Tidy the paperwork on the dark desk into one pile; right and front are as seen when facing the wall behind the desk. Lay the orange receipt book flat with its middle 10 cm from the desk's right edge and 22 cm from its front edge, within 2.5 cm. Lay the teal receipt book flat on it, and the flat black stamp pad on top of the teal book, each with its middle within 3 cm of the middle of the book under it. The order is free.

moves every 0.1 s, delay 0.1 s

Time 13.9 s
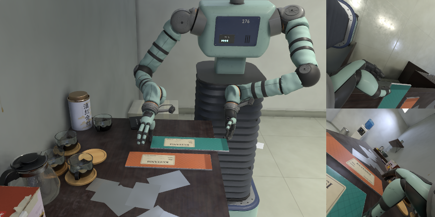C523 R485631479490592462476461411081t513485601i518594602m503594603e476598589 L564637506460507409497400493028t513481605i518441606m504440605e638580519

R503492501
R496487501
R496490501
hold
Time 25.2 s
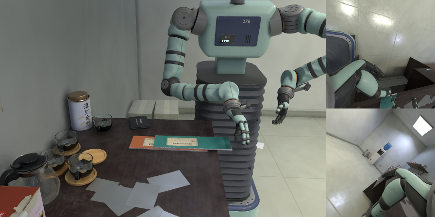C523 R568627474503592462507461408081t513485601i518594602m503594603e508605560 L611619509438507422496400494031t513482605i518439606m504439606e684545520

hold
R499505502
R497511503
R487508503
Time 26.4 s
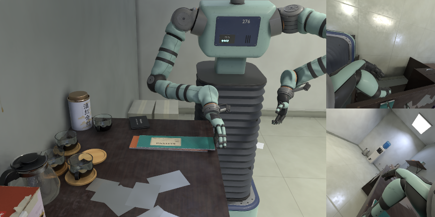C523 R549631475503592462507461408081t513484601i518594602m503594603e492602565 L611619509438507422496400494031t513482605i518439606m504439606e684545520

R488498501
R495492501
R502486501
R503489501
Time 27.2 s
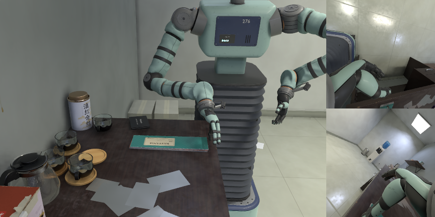C523 R544627475503592462506461408081t513484601i518594602m503594603e488600566 L611619509438507422496400494031t513482605i518439606m504439606e684545520

R483481514500501500500
R479485517502507499500e489499514
R478492518503513498500
R477497519503516497500
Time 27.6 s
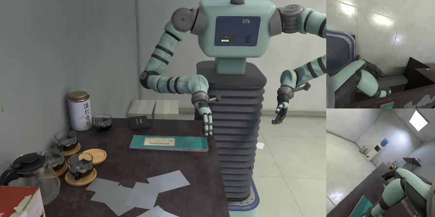C523 R537622481501593463499463407081t513484601i518594602m503594603e484600570 L611619509438507422496400495031t513482605i518439606m504439606e684545520

R476499520504517497500
R475499521504517498500
R474500522504517498500e509508522
R473500522504518497500e509508521
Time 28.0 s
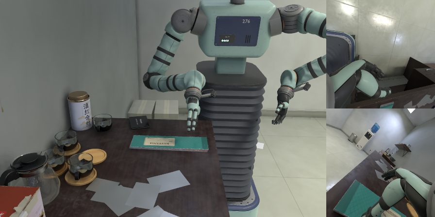C523 R526622490497595469475469408081t513484601i518594602m503594603e487604581 L611619509438507422496400494031t513482605i518439606m504439606e684545520

R473500521504518497500e512508521
R473501521504518498500e514507520
R473500522505518498500
R473500522505517498500
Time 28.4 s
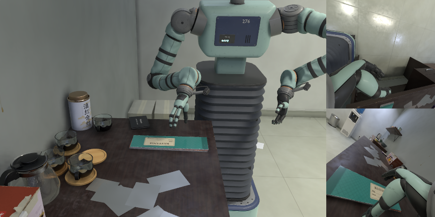C523 R514622499494597476450476417081t513484601i518594602m503594603e491607591 L611619509438507422496400494031t513482605i518439606m504439606e684545520

R473500521504517498500
R473500521504518498500
R473500522504518498500e516504511
R473500522504518498500e515504510
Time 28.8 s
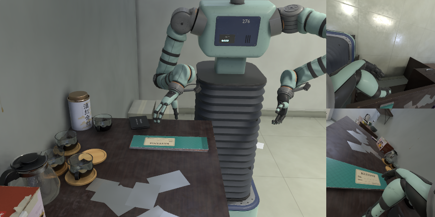C523 R502622509494598483429484431081t513484601i518594602m503594603e498609598 L611619509438507422496400494031t513482605i518439606m504439606e684545520

R473500522504518497500e517504507
R473500522505518497500e518504505
R473501521505517498500e511502503
R475502520504517498500e502500501
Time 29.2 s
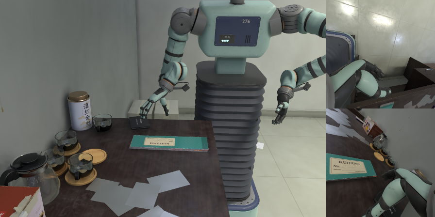C523 R490623519495599491413491452081t513484601i518594602m503594603e505611602 L611619509438507422496400495031t513482605i518439606m504439606e684545520

R476504519504517498500e502500500
R475508520504514498500e501499505
R475513520503510498500e496497512
R478514518502508499500
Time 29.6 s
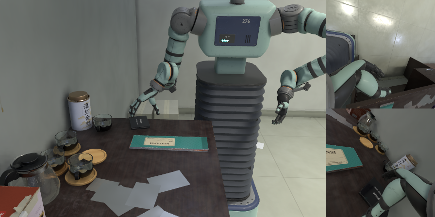C523 R479626528498600498404497472081t513484601i518594602m503594603e506610604 L611619509438507422496400494031t513482605i518439606m504439606e684545520

R483512514501506500500
R491507508501504500500
hold
R500499501
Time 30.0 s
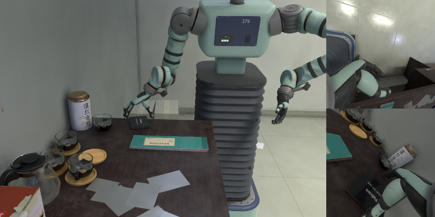C523 R473631532499600500402498480081t513484601i518594602m503594603e504609609 L611619509438507422496400494031t513482605i518439606m504439606e684545520

hold
hold
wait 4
R501503500t500504501i500497501m500499501
R501508500t500508502i500495502m500499500
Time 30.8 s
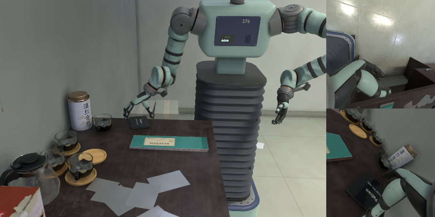C523 R473631533498600500402498480081t513484601i518594602m503594603e504609609 L611619509438507422496400494031t513482605i518439606m504439606e684545520

R500509501t500503502i500497502m500499501
R500508501t500502500m500499500
R500507501t500510502i500493502m500496501
R500505501t500499500i500499500m500498501
